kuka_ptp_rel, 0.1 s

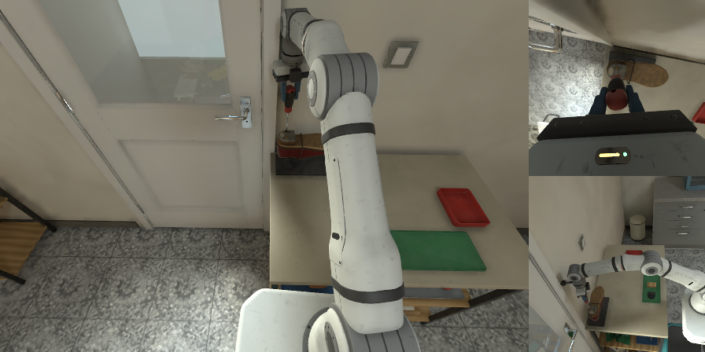R joints -11 48 52 -1 77 -8, 749 131 345, 4 -1 -100, 32 -95 2, 33. Torso joints 594. Base. Head 5 50. Camera -1 156 820, 64 5 -77, 8 -100 0

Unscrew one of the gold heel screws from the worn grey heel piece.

PTP_REL {A1 0.00, A2 0.11, A3 -0.20, A4 -0.05, A5 0.08, A6 -12.43}
GRIP(23.7)
